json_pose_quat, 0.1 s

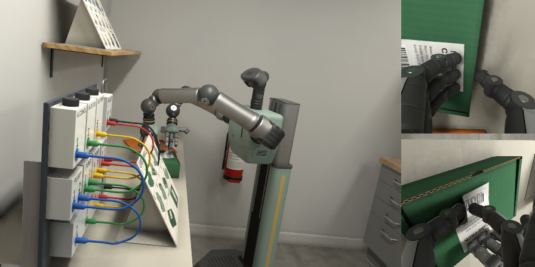R 477 -50 946, 10 58 -81, 16 80 58, 2, tips 0 -12 144, 23 88 141, 0 8 146, -23 80 144. L 586 -37 939, -12 1 -99, 99 -9 -12, 20, tips 0 20 145, 23 -17 147, 0 -18 147, -23 -17 147. Base. Camera 912 1725 1451, -31 -93 -21, -95 29 13
{"right": {"position": [0.477, -0.050, 0.946], "rotation": [0.021, 0.092, 0.947, 0.307], "gripper": 0.002, "thumb": [0.000, -0.012, 0.144], "index": [0.023, 0.088, 0.141], "middle": [0.000, 0.008, 0.146], "ring": [-0.023, 0.080, 0.144]}, "left": {"position": [0.586, -0.037, 0.939], "rotation": [0.045, -0.737, -0.673, 0.042], "gripper": 0.020, "thumb": [0.000, 0.020, 0.145], "index": [0.023, -0.017, 0.147], "middle": [0.000, -0.018, 0.147], "ring": [-0.023, -0.017, 0.147]}, "base": [0.000, 0.000, 0.000]}

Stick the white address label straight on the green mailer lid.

{"right": {"position": [0.478, -0.050, 0.945], "gripper": 0.029, "thumb": [0.000, -0.028, 0.144], "index": [0.023, 0.096, 0.135], "middle": [0.000, 0.019, 0.146], "ring": [-0.023, 0.094, 0.136]}, "left": {"position": [0.586, -0.037, 0.931], "rotation": [0.044, -0.738, -0.672, 0.039], "gripper": 0.021, "thumb": [0.000, 0.020, 0.146], "index": [0.023, -0.019, 0.147], "middle": [0.000, -0.019, 0.147], "ring": [-0.023, -0.020, 0.148]}}
